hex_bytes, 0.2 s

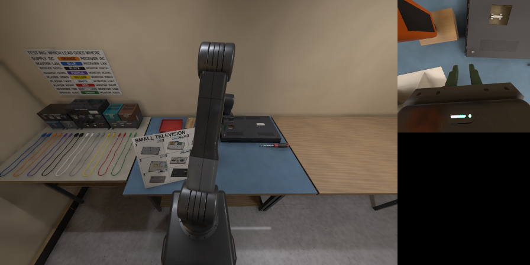R 160 623 649, 0 100 0, 99 0 11, 26. Base. Head 0 45. Camera 757, 0 71 71, 100 0 0

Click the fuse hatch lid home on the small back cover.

87562D6277FE8075D6C35800800800800800
